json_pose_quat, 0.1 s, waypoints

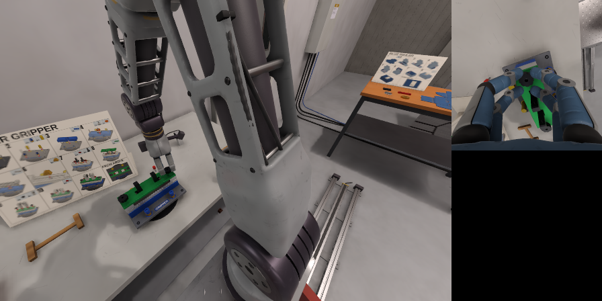R 690 -6 132, 1 0 -100, -95 31 -1, 11, tips 18 -13 147, 18 13 147, -18 14 147, -18 -14 147. Base. Camera 258 129 564, 51 -54 -66, -73 -69 0
{"arm": {"position": [0.690, -0.006, 0.132], "rotation": [0.001, -0.588, 0.809, -0.004], "gripper": 0.011, "thumb": [0.018, -0.013, 0.147], "index": [0.018, 0.013, 0.147], "middle": [-0.018, 0.014, 0.147], "ring": [-0.018, -0.014, 0.147]}, "base": [0.000, 0.000, 0.000]}

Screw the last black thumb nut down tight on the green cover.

{"arm": {"position": [0.689, -0.006, 0.124], "rotation": [0.003, -0.606, 0.795, -0.003], "gripper": 0.001, "thumb": [0.018, -0.007, 0.147], "index": [0.018, 0.009, 0.147], "middle": [-0.018, 0.009, 0.147], "ring": [-0.018, -0.009, 0.147]}}
